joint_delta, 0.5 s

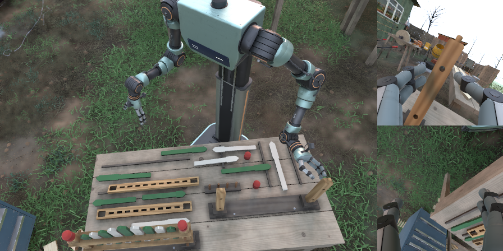R joints -6 9 109 1 -92 -90, 427 -308 179, 20 -14 -97, -2 99 -14, 126, tips 0 -75 146, 12 74 147, -12 74 147. L joints -46 30 77 -93 -74 -90, 164 644 221, 53 84 12, 74 -53 42, 47, tips 0 32 145, 12 -32 147, -12 -32 147. Torso joints 873. Base. Camera 825 564 1323, -38 -41 -82, -65 76 -8

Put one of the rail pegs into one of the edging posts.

L600445513632397721499t500499500i500500500m500500500 B500500500
